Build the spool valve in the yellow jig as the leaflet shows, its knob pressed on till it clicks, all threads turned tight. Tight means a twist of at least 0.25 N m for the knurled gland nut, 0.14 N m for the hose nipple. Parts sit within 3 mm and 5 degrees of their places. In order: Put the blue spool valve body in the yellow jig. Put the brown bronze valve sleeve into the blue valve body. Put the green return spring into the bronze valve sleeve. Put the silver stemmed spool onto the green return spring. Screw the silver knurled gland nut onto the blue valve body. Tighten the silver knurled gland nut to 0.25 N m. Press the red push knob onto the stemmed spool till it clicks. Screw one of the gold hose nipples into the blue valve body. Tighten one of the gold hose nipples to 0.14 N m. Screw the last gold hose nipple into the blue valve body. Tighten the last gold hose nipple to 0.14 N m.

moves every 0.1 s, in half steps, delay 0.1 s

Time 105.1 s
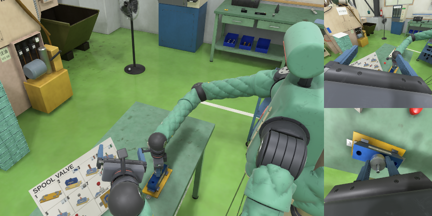C537 R495776475500600501497499600042e560724582 L467654397480519596595527515110e542745307

R504498500500602500500
R503498501500586500500
R504498498500570500500
R503498501500560500500
R502498499500556500500
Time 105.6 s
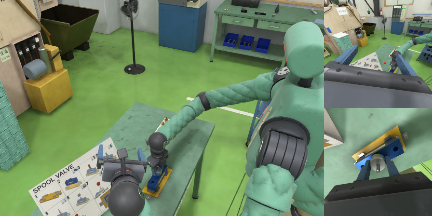C537 R495776475500600501572500569042e567736577 L468654397480519596595527515110e542745307

R503498501500560500500e500508491
R503498501500558500500e492494497
R503498501500542500500
hold
hold
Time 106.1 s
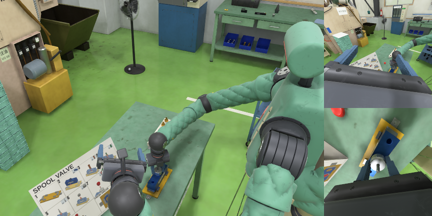C537 R495776475500600500596500528042e569739575 L467654397480519596595527515110e542745307

R503498501500500500514
hold
hold
hold
R503496501
R503488501
